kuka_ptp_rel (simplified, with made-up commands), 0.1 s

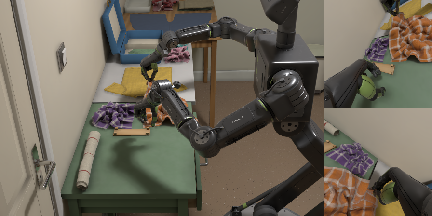R joints 76 68 -79 95 64 -57 36, 552 -388 908, 0 0 -100, 100 -5 0, 0, tips 14 35 123, 23 45 124, 6 46 125, -10 43 56, -22 42 51. L joints 59 13 -59 87 46 -74 15, 537 -46 879, 0 1 -100, -72 70 1, 37, tips 15 -20 124, 24 -72 125, 6 -73 125, -10 -40 66, -21 -39 60. Torso joints 385. Base. Camera 398 1498 1828, 4 -87 -50, -100 -3 -3

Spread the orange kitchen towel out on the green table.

R: PTP_REL {A1 2.69, A2 0.41, A3 -0.35, A4 -0.15, A5 1.99, A6 -1.72, A7 -1.60}
L: PTP_REL {A1 0.09, A2 -1.13, A3 -0.36, A4 -1.01, A5 -0.56, A6 0.27, A7 0.28}
L: GRIP(27.4)
L: SET_thumb({thumb_x 0.0, thumb_y -1.7, thumb_z 0.0})
L: SET_index({index_x 0.0, index_y 1.1, index_z 0.0})
L: SET_middle({middle_x 0.0, middle_y 1.0, middle_z 0.0})
